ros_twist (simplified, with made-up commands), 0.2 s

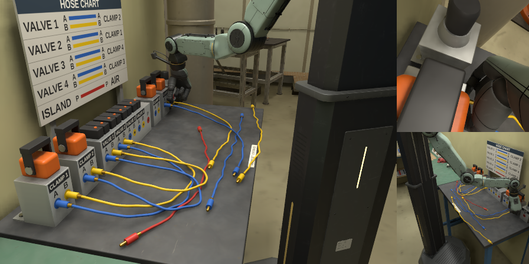R 589 294 42, -28 36 -89, 64 -62 -45, 0, tips 18 43 127, 25 68 130, 8 55 76, -14 52 67. Base. Camera -693 541 462, 89 -25 -39, -27 -96 0

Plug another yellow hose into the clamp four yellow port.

twist: {linear: {x: 0.014, y: 0.026, z: 0.004}, angular: {x: -0.06, y: 0.06, z: -0.16}}
gripper: {position: 0.000}
thumb: {thumb_x: -0.010, thumb_y: 0.000, thumb_z: -0.003}
index: {index_x: 0.000, index_y: 0.000, index_z: 0.000}
middle: {middle_x: 0.000, middle_y: 0.000, middle_z: 0.000}
ring: {ring_x: 0.000, ring_y: 0.000, ring_z: 0.000}
cmd_vel: {linear: {x: 0.000, y: 0.000}, angular: {z: 0.00}}
